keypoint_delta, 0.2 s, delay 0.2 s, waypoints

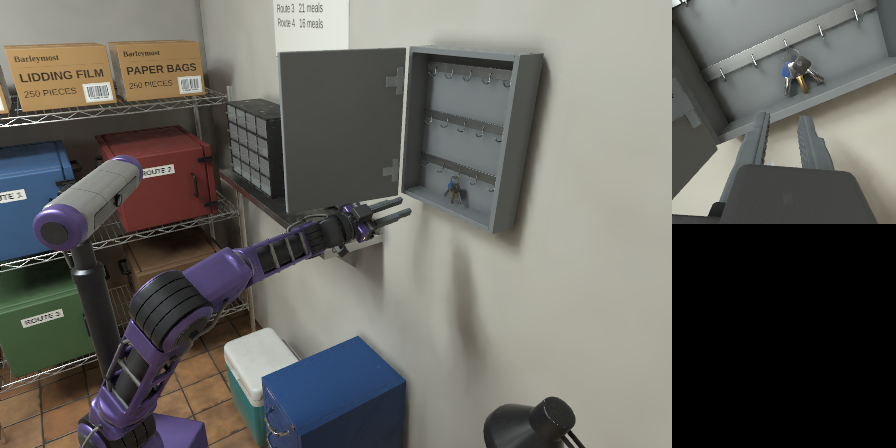R 149 409 967, 86 -9 50, 48 47 -74, 25. Camera 1731, 0 42 91, 100 1 0

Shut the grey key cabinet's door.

R416569524507476476491449500
